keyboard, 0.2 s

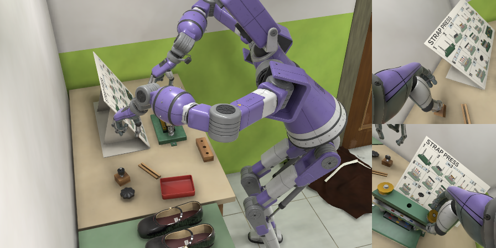R -132 994 1601, 1 100 1, -98 1 -21, 39, tips 15 20 124, 24 74 125, 7 74 125, -10 40 66. L -239 972 1276, 0 100 0, 93 0 -36, 43, tips 15 -18 124, 23 -76 125, 6 -76 125, -10 -40 66. Base. Camera 1155, -2 59 80, 100 3 0

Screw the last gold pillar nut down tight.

R> q19 x1
